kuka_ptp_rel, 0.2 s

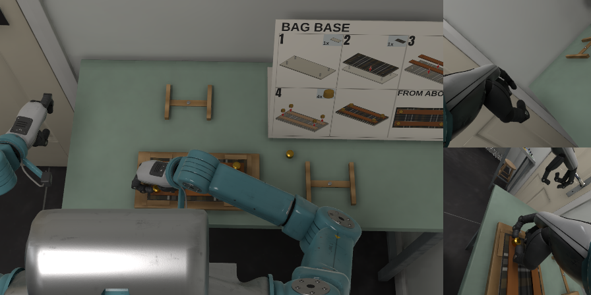R joints 43 19 -65 107 38 -66 6, 387 39 23, 0 0 -100, 42 91 0, 0, tips 8 36 107, 27 57 108, 7 45 68. L joints 38 70 -56 125 4 -44 72, 504 274 119, 41 -7 -91, -89 16 -42, 19, tips 17 -23 106, 17 -70 108, 6 -43 74. Torso joints 308. Base. Camera -52 -124 1310, 39 2 -92, 3 -100 -1

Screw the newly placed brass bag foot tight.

R: SET_thumb({thumb_x 1.3, thumb_y -0.7, thumb_z -0.2})
R: SET_index({index_x -1.1, index_y 0.5, index_z -0.2})
L: GRIP(18.8)
